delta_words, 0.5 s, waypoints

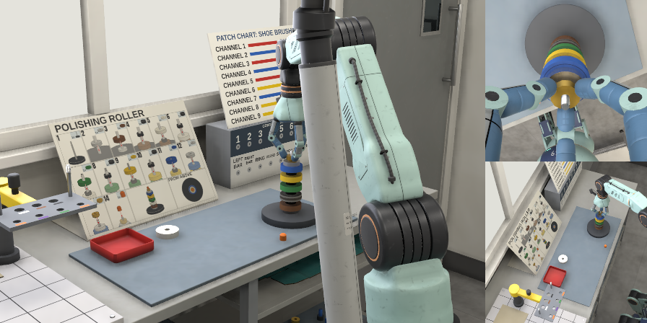R 125 476 1612, 1 100 0, 97 -1 -23, 21, tips 0 -19 146, 15 9 146, -17 9 146. Base. Camera 1457, 0 29 96, 100 0 0

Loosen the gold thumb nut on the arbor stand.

R up 1 near 1 ccw 66 close 15t500514493i482489489m518490490 B500500500
